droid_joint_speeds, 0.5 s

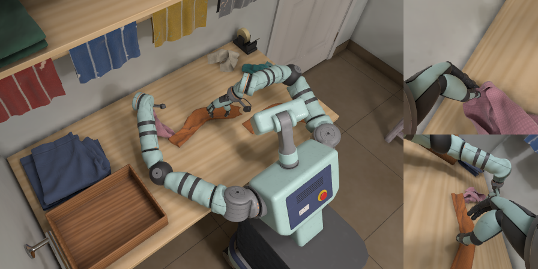R joints 123 45 -51 108 117 -101 71, 505 50 947, 2 -1 -100, 60 80 0, 43, tips 12 11 104, 18 68 105, 3 67 105. L joints 98 55 -36 64 93 -88 31, 785 243 845, 5 -2 -100, -94 33 -6, 0, tips 13 -30 105, 18 -41 105, 3 -39 106. Torso joints 42. Base. Camera -122 625 2052, 44 -34 -83, -60 -80 2

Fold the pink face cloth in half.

[0.04, -0.06, -0.02, -0.01, -0.05, -0.05, -0.12, 0.46, 0.000, 0.000, 0.000, 0.000, 0.000, 0.000, 0.000, 0.000, 0.000, 0.23, 0.08, -0.04, 0.11, 0.19, -0.37, 0.36, 1.00, 0.000, 0.000, 0.000, 0.000, 0.000, 0.000, 0.000, 0.000, 0.000, 0.000, 0.000, 0.000, 0.000]
